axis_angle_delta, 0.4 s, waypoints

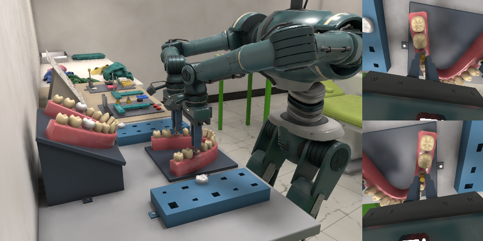R 426 -78 89, 0 0 -100, 11 -99 0, 13. L 427 82 88, -1 0 -100, -9 -100 0, 13. Base. Camera 799 886 469, -35 -88 -33, -92 38 -2

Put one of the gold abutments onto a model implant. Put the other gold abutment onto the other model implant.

right position: 0.1 0.0 -0.1; gripper: 0.9
left position: -0.1 0.1 -0.2; rotation: -0.44 -0.90 0.02 0.5; gripper: 0.8
base: 0.0 0.0 0.0
